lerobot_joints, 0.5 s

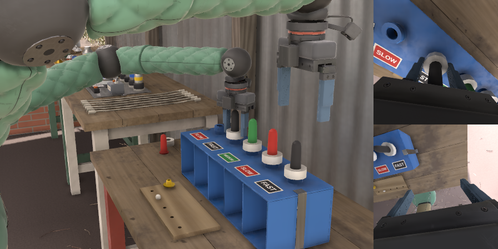R joints -23 133 32 96 129 -88 26, 721 -440 399, 0 0 -100, 0 -100 0, 110. L joints 103 29 -93 88 101 -93 84, 851 65 189, 0 0 -100, 42 -91 0, 52. Torso joints 473. Base. Camera 237 -1101 611, 35 89 -29, 93 -37 -2
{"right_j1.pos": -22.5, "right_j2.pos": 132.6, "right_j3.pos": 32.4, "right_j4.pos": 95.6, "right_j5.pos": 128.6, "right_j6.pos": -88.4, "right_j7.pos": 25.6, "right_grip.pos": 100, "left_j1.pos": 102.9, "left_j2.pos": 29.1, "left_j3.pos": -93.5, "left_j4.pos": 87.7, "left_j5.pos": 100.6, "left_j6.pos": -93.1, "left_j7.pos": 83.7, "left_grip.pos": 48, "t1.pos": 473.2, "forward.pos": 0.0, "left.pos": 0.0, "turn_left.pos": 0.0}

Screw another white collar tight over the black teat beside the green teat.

{"right_j1.pos": -22.5, "right_j2.pos": 132.6, "right_j3.pos": 32.4, "right_j4.pos": 95.7, "right_j5.pos": 128.6, "right_j6.pos": -88.4, "right_j7.pos": 25.7, "right_grip.pos": 100, "left_j1.pos": 100.7, "left_j2.pos": 29.2, "left_j3.pos": -90.4, "left_j4.pos": 87.8, "left_j5.pos": 98.9, "left_j6.pos": -95.2, "left_j7.pos": 19.0, "left_grip.pos": 39, "t1.pos": 473.6, "forward.pos": 0.0, "left.pos": 0.1, "turn_left.pos": 0.0}
